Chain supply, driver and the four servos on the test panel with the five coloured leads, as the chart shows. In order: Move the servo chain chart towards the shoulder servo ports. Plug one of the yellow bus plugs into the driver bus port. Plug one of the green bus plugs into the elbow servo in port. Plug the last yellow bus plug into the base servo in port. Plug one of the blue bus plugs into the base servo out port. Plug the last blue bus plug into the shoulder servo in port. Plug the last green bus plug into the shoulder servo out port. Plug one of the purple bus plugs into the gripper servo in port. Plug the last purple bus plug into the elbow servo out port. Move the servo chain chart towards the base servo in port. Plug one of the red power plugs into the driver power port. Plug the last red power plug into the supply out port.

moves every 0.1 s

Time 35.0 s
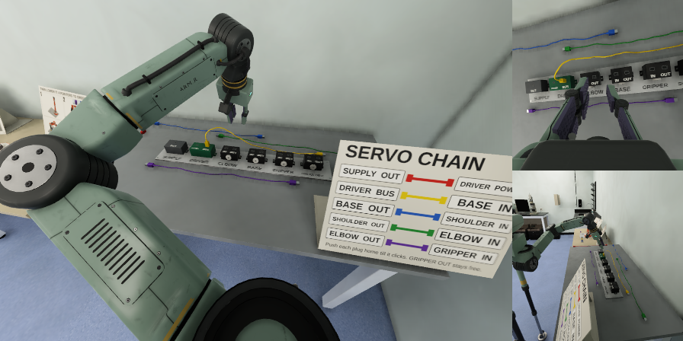C544 R486571392494589544593521470030e434546300

R498500523500505512500e515499519
R498501523500505512500e515505522
R498503522499505511500
R497503522499505512500
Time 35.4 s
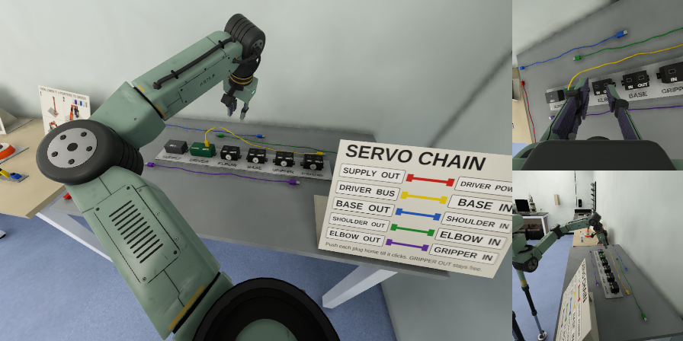C544 R486572402483588544586536462030e441546309

R497503522499505512500
R498505521499505512500
R498507522498505513500
R497507521497505513500
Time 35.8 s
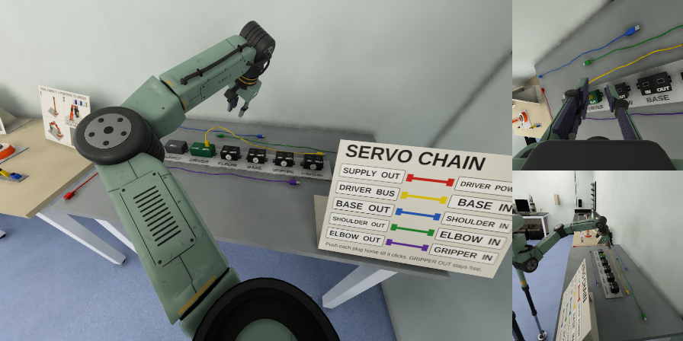C544 R484574412470585544574550455030e449544316

R497508520497505512500
R497509520496505513500
R497510519495505513500e521498514
R497511519495505513500
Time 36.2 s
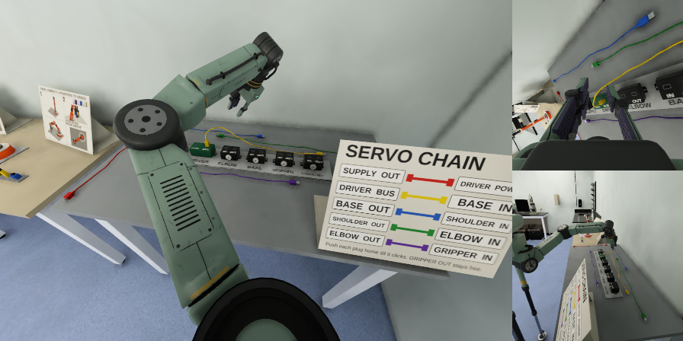C544 R483578420457581540560559446030e459544323

R497512518495505513500
R497514517494505513500
R497515517493505513500
R496516516493505513500
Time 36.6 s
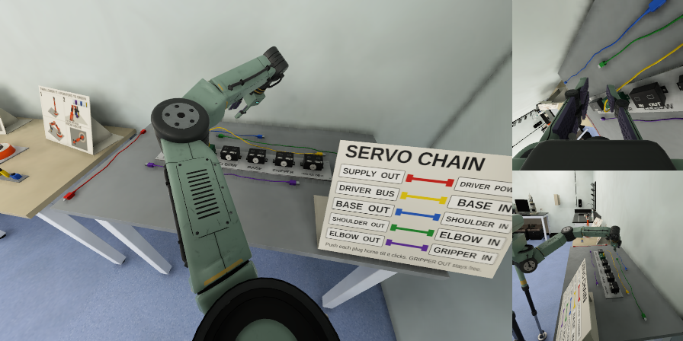C544 R481584428445575536544563436030e468547329

R496517515493505513500
R497518514492506513500
R497518513491506514500
R497519511491506514500
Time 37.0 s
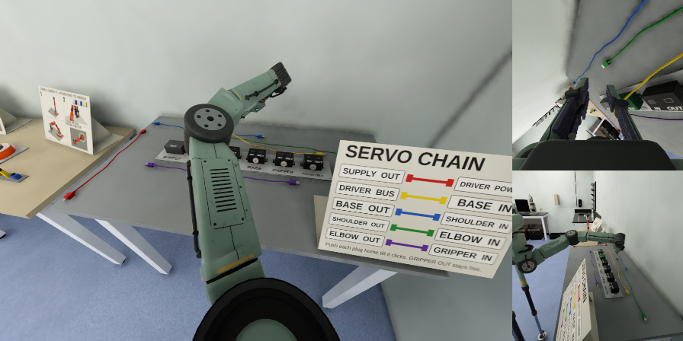C544 R480591434433567532525561425030e478553335

R497520510491506513500
R496520509490506513500
R496521508489507513500
R497522507489507513500
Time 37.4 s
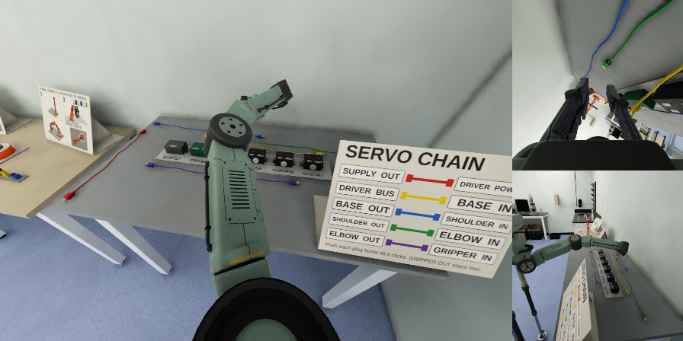C544 R478600439424558529506552415030e486560339

R496522505489507513500e514513505
R497521504489507513500
R498516503489507512500
R498513502490507511500
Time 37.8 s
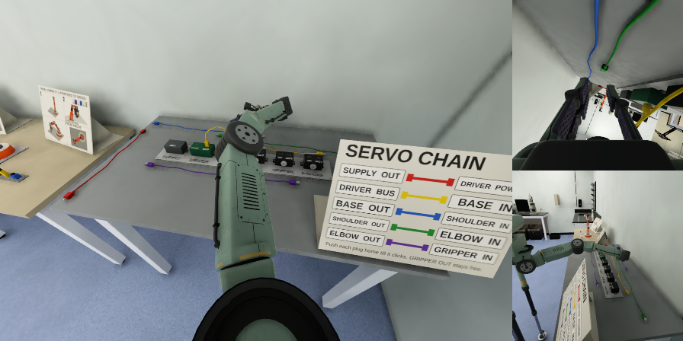C544 R477608440417547529488536407030e492566341

R498507501494505507500
hold
hold
hold
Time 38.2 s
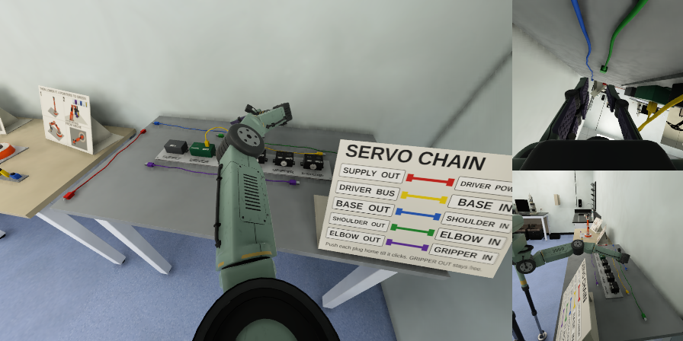C544 R476610441415543530482530406030e492567341

R480509502500503500495
R461517504500505500500
R460519505500504500500
R475516505
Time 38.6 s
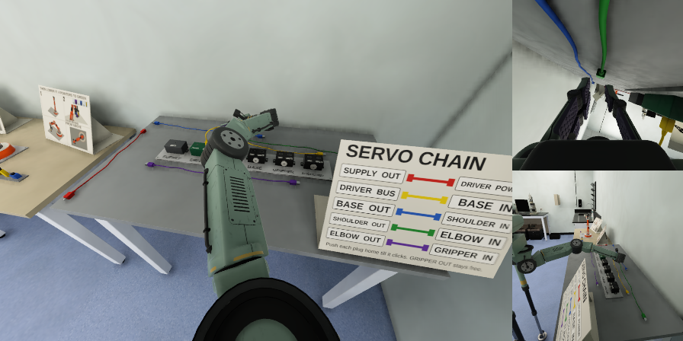C544 R463616442416543534477530407025e483568340

R488514503
R495510501
R498507500e501502501
R500504500e502500501
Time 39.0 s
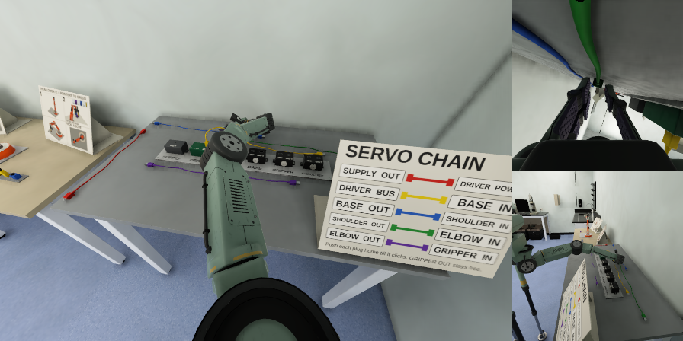C544 R461620443416543534477530407025e481571340

Re501499500
hold
hold
R500500500500500500482
hold
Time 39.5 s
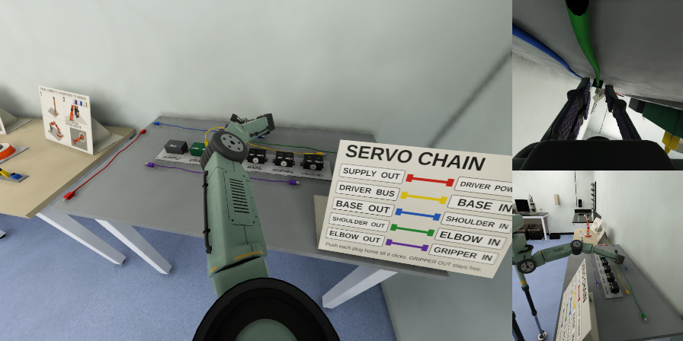C544 R461621443417543535477530407025e482571340

hold
hold
hold
hold
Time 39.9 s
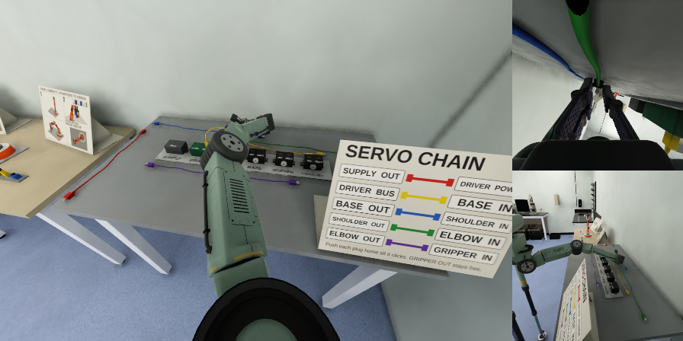C544 R461621443416543534477530407016e482571340

hold
hold
R500499500
R500494500
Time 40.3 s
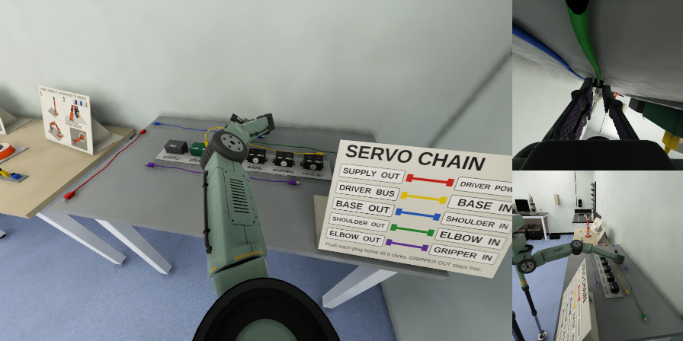C544 R461620443416543534477530407016e482571340

R500488500
R500476500
R500469500
R500478500
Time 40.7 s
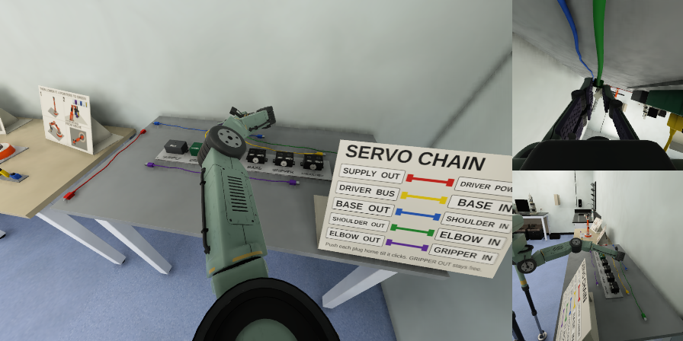C544 R461611443417543535477530407016e481566339

hold
hold
hold
R500493499505497495500
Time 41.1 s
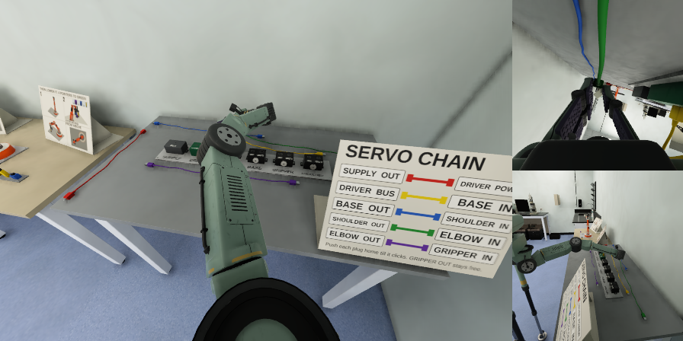C544 R461609443417543534477530407016e481565339

R500486498510493490500
R500480497511492488500
R501479496511492488500e495484495
R501477494512492488500
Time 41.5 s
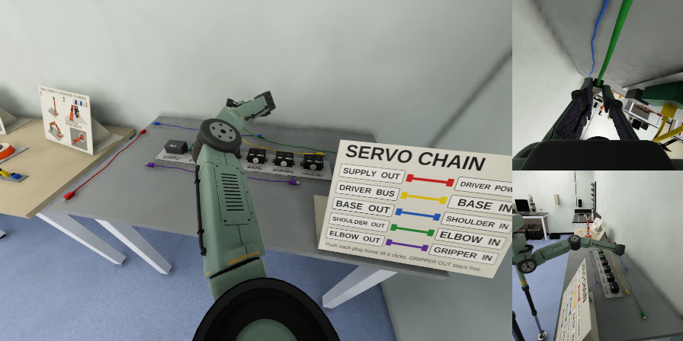C544 R461602442421551533493547412016e479560337

R501478493512492488500
R501479492511492488500
R501479491510493488500
R502479490510493488500
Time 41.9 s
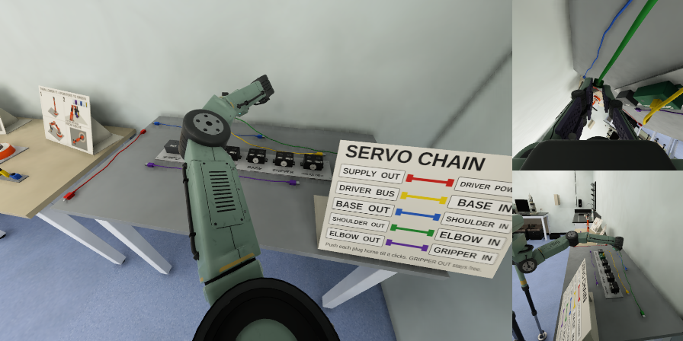C544 R462593438427559534513561421016e473554334

R502480488510493488500
R503481487510493488500
R502482487509493488500
R502483486509493488500e481496488
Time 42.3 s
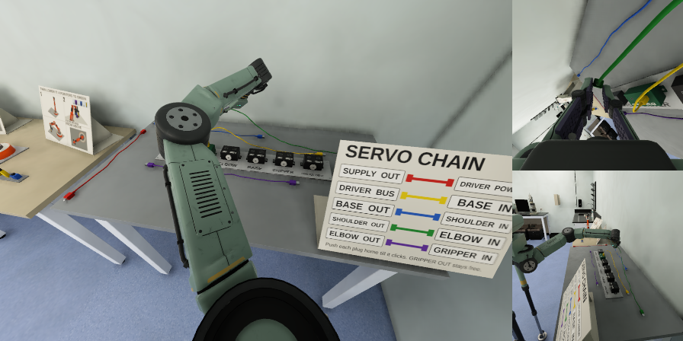C544 R463584433435567536532568434015e466548328

R502485484508494488500
R502487483508494488500
R503487481508494487500
R504488480507494487500
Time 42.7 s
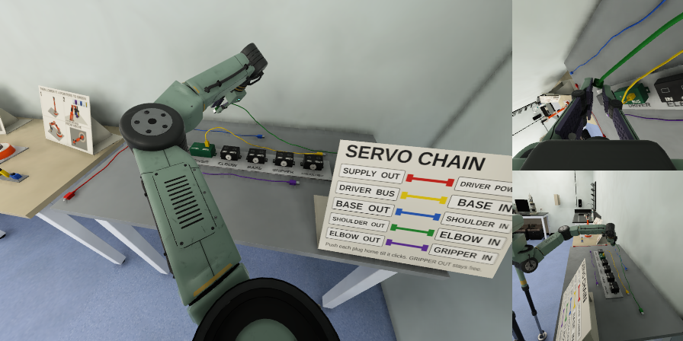C544 R464577425444573540550568446015e456546322

R503490480506494488500
R503492480506494488500
R504494479506494488500
R504496478505494488500
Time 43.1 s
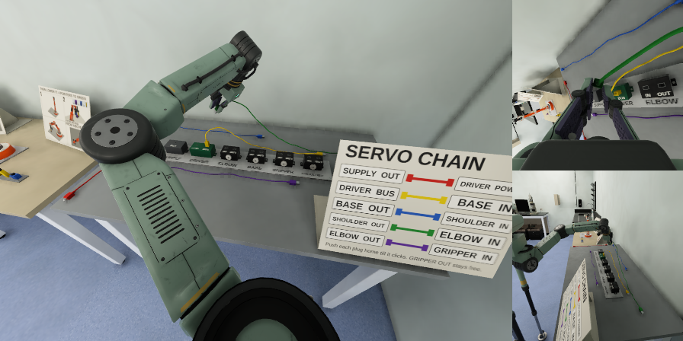C544 R466573416454578543566562458015e447546315

R504499478504494488500e482501483
R504502477504494488500e482503483
R504504477503494488500e482506483
R504508479503494488500
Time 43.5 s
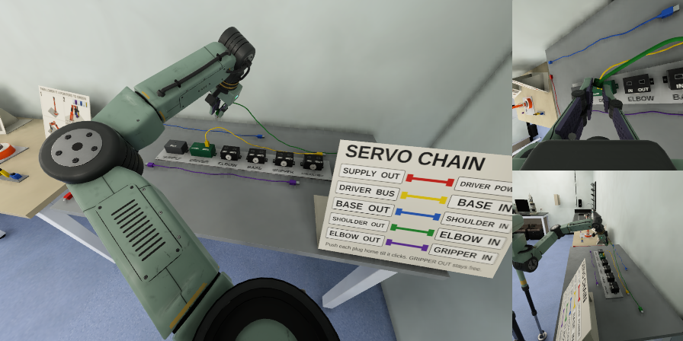C544 R468573406465582545580552469015e439547307

R504512481503494488500
R504515483502494488500
R504518486502494488500
R503521490501493489500
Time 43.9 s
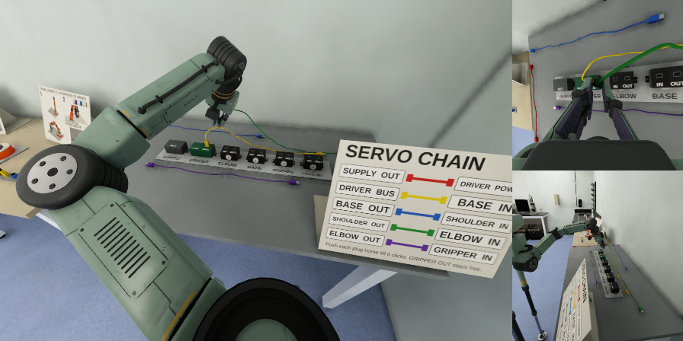C544 R469580399475585546590538479015e432554302

R502522494501493490500e490516493
R502524497501493489500e491517494
R501523500501493489500
R501523503501493490500
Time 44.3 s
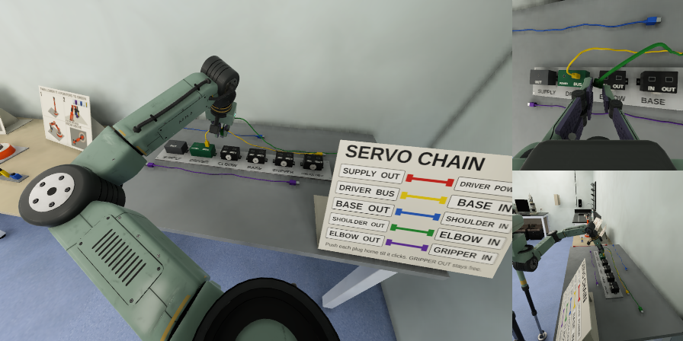C544 R470590397484588545597523490015e428562300

R501523505501493490500
R500523507501493490500
R499521508501493491500
R500517507501492491500
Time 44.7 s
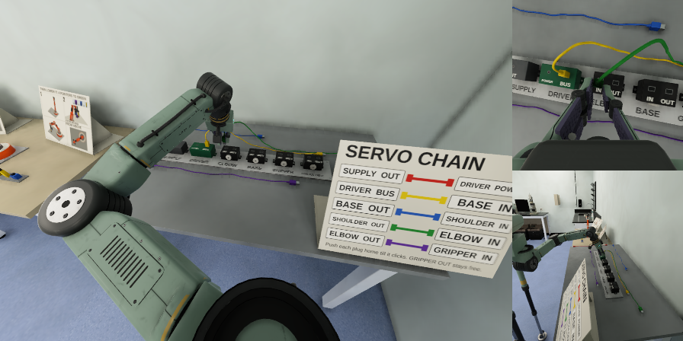C544 R470599400492589545600508500015e427571300

R501513506501492491500e499511500
R500506503
R499501501500498498500
R500500500
